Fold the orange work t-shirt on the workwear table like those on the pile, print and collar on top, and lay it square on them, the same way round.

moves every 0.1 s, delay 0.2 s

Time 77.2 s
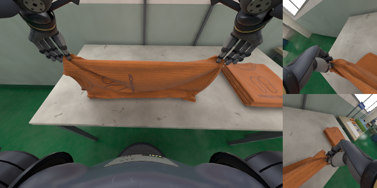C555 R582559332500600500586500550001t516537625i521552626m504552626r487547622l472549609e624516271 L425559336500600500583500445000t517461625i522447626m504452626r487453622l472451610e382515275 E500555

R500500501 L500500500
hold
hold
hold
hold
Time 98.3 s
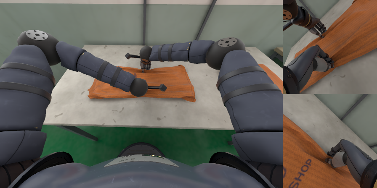C555 R505621388500600499503501600002t514535625i522551626m504552626r487548622l472549609e567545319 L504621336501600504497504400000t514463626i521451625m504448625r487453622l472451610e429540318 E500555

R501490501 L500491498499500501500m501505498
R501489501 L500490498
R500490501501500499500 L500490498
R500491501 L500491498
R500492501 L500492498499501500500
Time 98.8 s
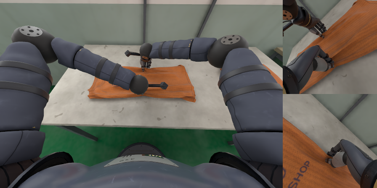C555 R505617388500600499503501600002t514535625i522550626m504552626r487548622l472549609e568543318 L504616335500600503497503400000t514463626i521450625m504449625r487453622l472451610e429537317 E500555

R501493501 L500494499
R500496501 L500497499
hold
R500500500 L500499500
hold
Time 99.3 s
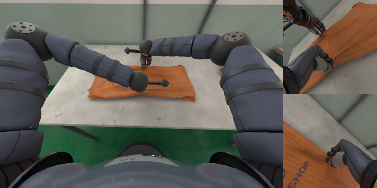C555 R505613389501600499503501600002t514535625i522550626m504552626r487548622l472549609e568542318 L504613334500600502496502400000t514463626i521450625m504449625r487453622l472451610e428535316 E500555

L500500500
hold
hold
R500496500 L500496500
R499491501 L500491499
R499487501 L499488498e499490497
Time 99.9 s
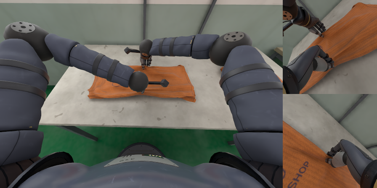C555 R505613389501600499503501600002t514535625i522550626m504552626r487548622l472549609e568541318 L504613334500600502496502400000t514463626i521450625m504449625r487453622l472451610e428535316 E500555

R499486500 L499487498
R499485501 L499485499499499500500
R499483502 L499484499
R498482501 L498483498
R498482501 L498482498
